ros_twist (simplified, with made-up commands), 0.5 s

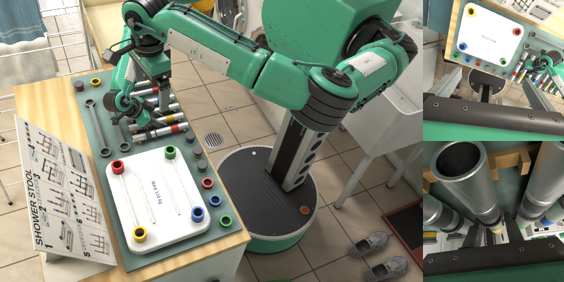R 492 -216 868, -69 14 -71, -20 -98 -1, 38. L 641 22 1294, 0 0 -100, 0 -100 0, 110. Base. Camera 921 592 1906, -41 -48 -78, -82 56 8

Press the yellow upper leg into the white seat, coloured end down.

right_twist: {linear: {x: 0.002, y: 0.001, z: 0.004}, angular: {x: -0.01, y: -0.03, z: 0.02}}
right_gripper: {position: 0.000}
left_twist: {linear: {x: 0.000, y: 0.003, z: -0.001}, angular: {x: 0.00, y: 0.00, z: -0.03}}
left_gripper: {position: 0.110}
cmd_vel: {linear: {x: 0.000, y: 0.000}, angular: {z: 0.000}}
